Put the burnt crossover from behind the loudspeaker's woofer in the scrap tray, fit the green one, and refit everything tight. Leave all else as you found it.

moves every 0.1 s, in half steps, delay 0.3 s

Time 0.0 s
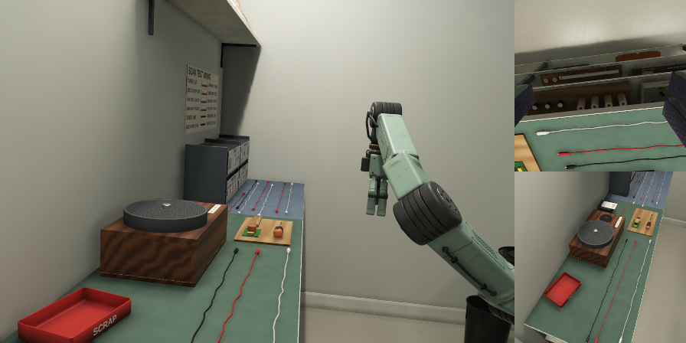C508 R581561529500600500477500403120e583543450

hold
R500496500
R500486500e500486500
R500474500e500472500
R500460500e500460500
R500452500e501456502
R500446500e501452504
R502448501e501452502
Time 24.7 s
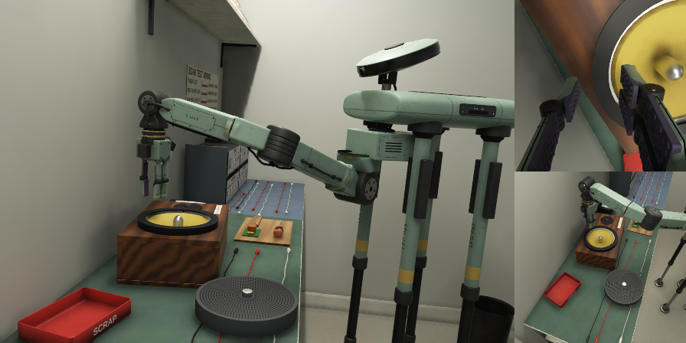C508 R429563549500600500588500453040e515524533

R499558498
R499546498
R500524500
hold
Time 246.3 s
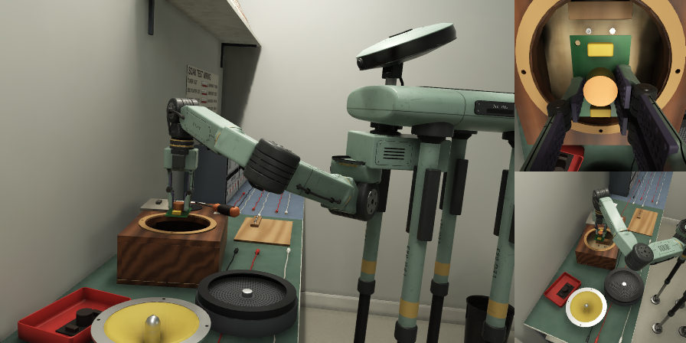C508 R451567538499600501600501501030e510529472

R498586499
R500586500
R502582501
R500568500
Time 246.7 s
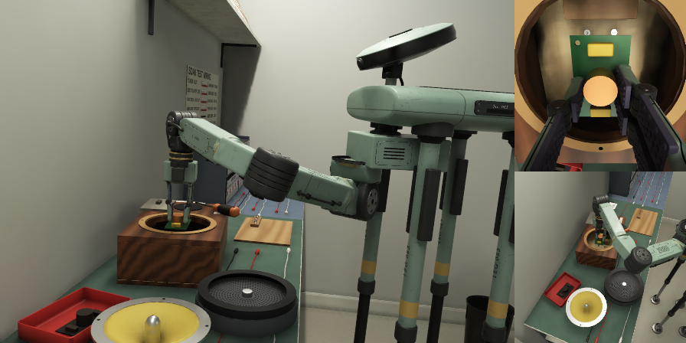C508 R450580537499600501600501501030e509536470

R500548500
R500532500
R500526500
hold
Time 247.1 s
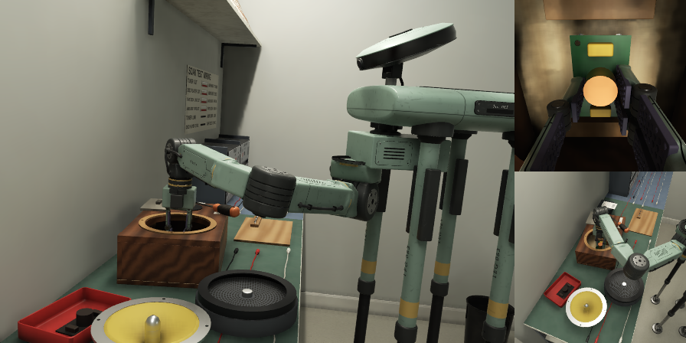C508 R450596537499600501600501501030e509543469

R500504500
hold
hold
R500508500
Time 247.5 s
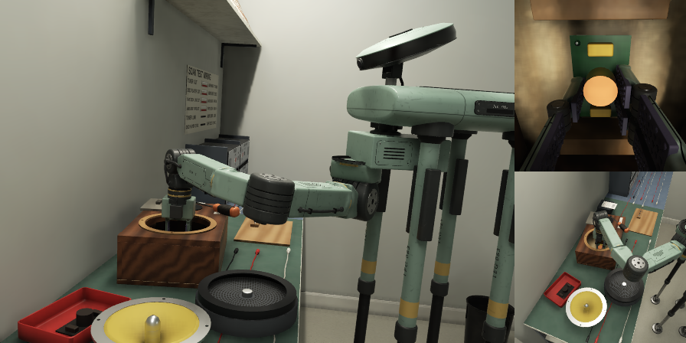C508 R450600537499600501600501501030e509545468

R500518500
R500524500
R500532500
R500538500
R500542500
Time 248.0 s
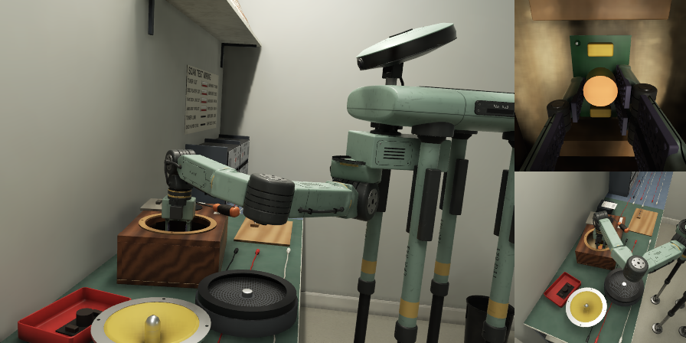C508 R450601537499600501600501501030e509545468

hold
hold
R500526500
R500512500
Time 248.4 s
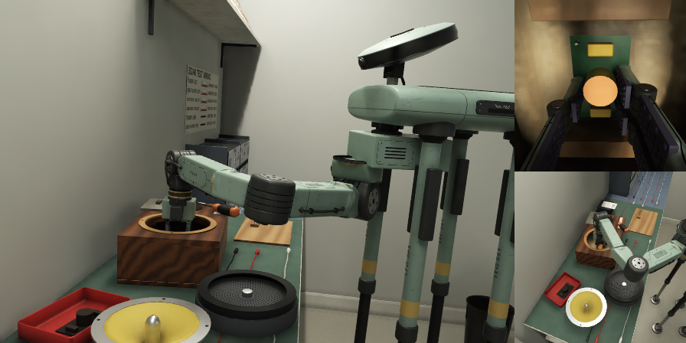C508 R450601538499600501600501501030e509545468

R500500500
R500492500
R500490500
hold
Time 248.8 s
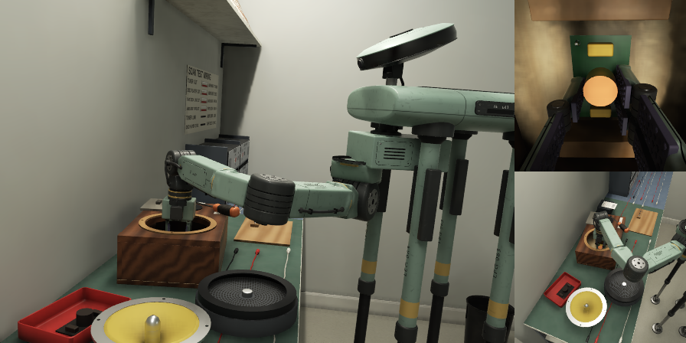C508 R450601538499600501600501501030e509545468

hold
R500494500
R500498500499500498515
hold
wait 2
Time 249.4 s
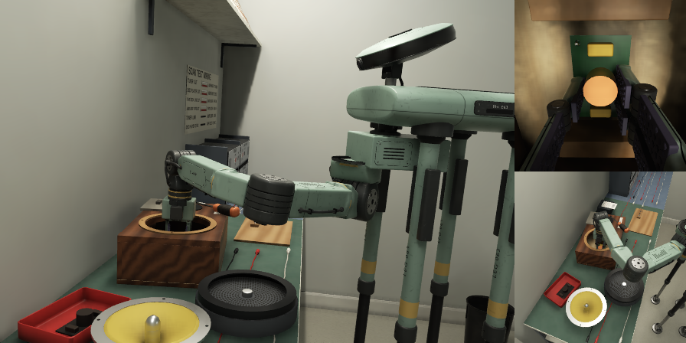C508 R450601538499600501600501501030e509545468

hold
hold
hold
hold
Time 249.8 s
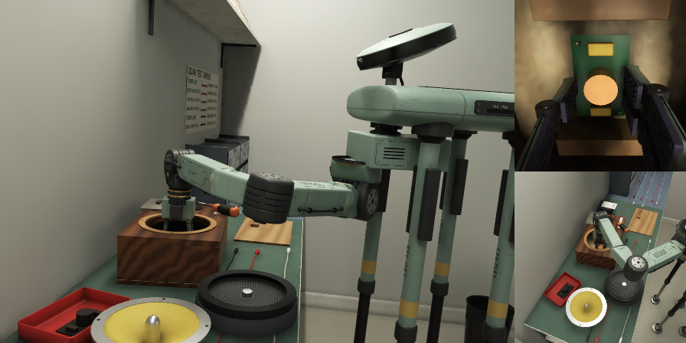C508 R450601538500600500600500501045e509545469

R500476500
R500450500
R500430500
R500430500
R500428500
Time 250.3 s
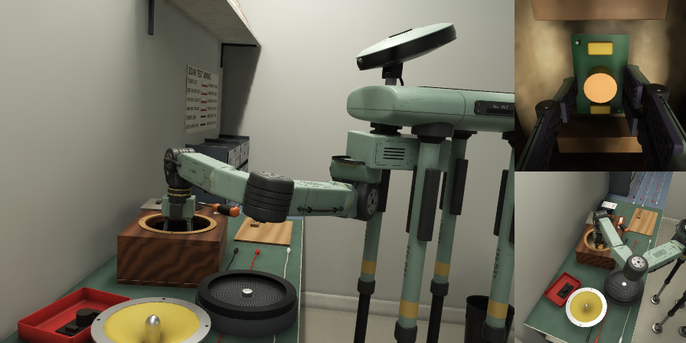C508 R450596538500600500600500501045e509542469

R499424502500500500482
R495406511
R486398527
R466420563
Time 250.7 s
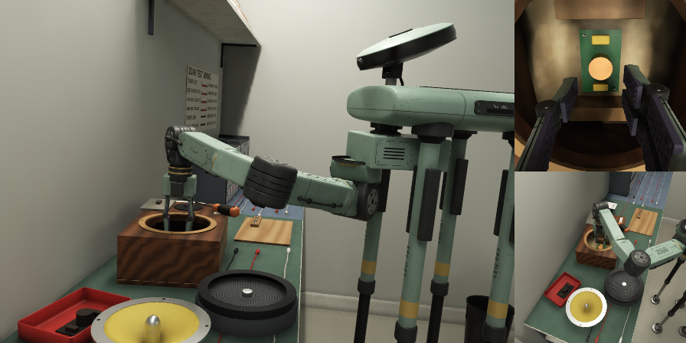C508 R450581538500600500600500501044e509535470

R448460600
R437486624
R434494627
R438496622499498502500
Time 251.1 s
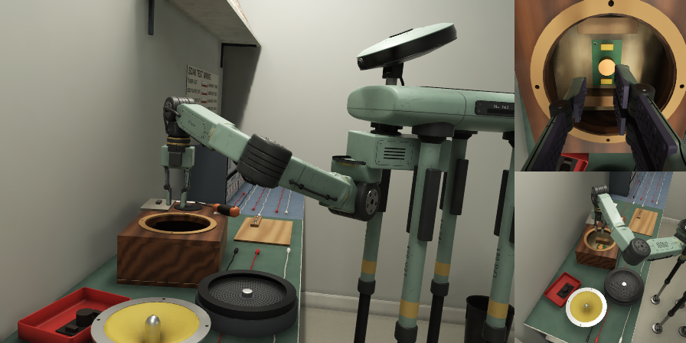C508 R446565546500600501600500501027e506527477

R439496618501498502500
R451498597
R462498573
R480500536
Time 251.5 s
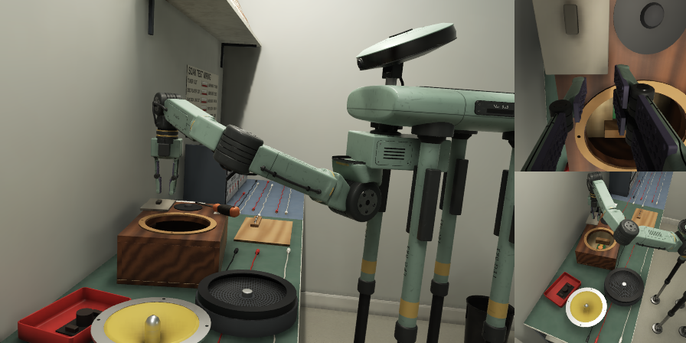C508 R432563574500600500600500502027e488524507

R491502512
hold
hold
R500502500
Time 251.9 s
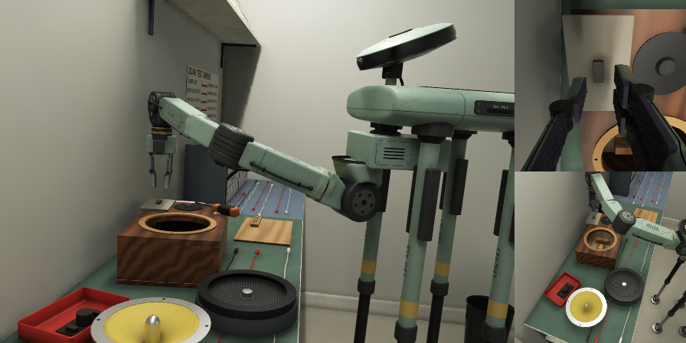C508 R427563583500600500600500502027e485524518

hold
R501516498
R499542496500498500500
R499560496
R499556498
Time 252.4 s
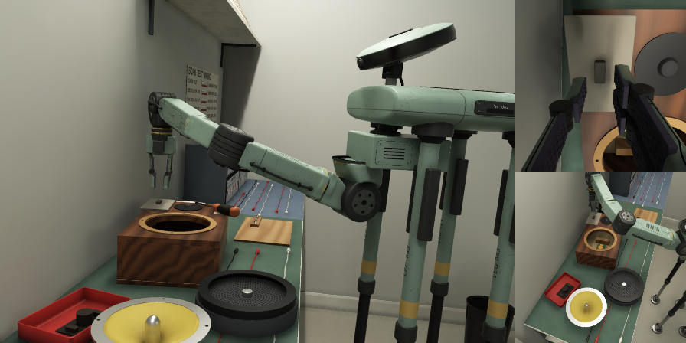C508 R426563583499600501600501502027e485525517

R502538501
R500516500
hold
hold
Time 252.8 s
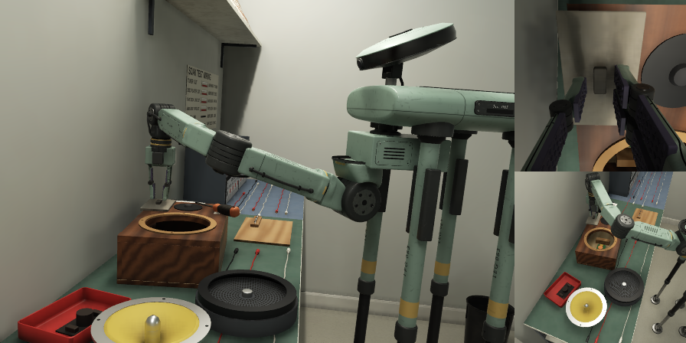C508 R426574583499600501600501503027e484530514

R500500500500500500480
hold
hold
hold
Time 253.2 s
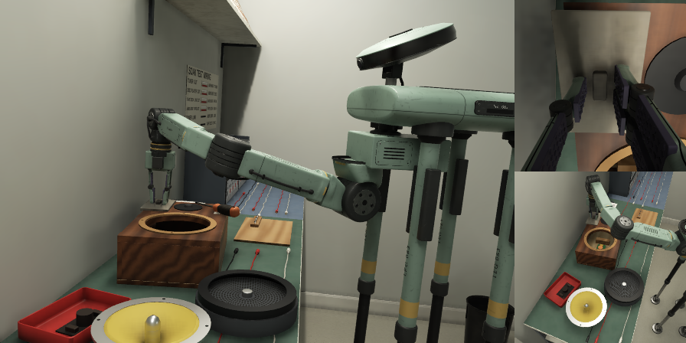C508 R426575583499600501600501503027e484530514

hold
hold
hold
hold
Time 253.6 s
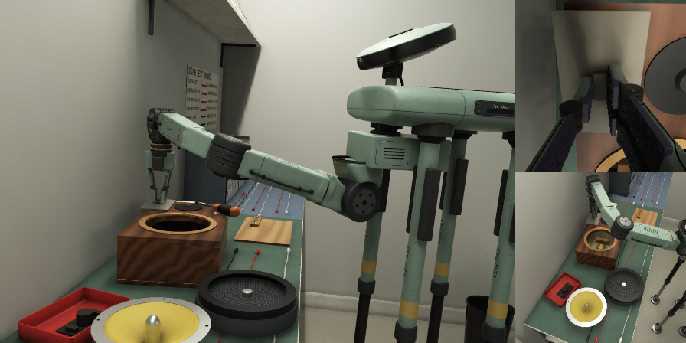C508 R426575583499600501600501503013e484530514

hold
hold
hold
hold
